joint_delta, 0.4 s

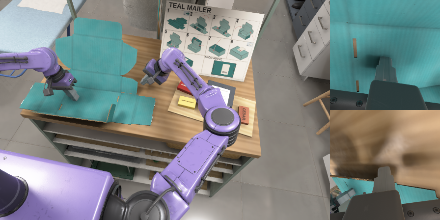R joints 93 36 77 73 -36 -67 52, 622 -102 45, 9 58 -81, -13 -80 -59, 0. L joints 106 52 63 106 -53 -73 66, 490 168 15, 0 -27 -96, -2 -96 27, 0. Torso joints 665. Camera 13 -270 749, 56 6 -83, 18 -98 6

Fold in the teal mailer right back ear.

R450483546498521513428501 L485498502493491502497500 T498
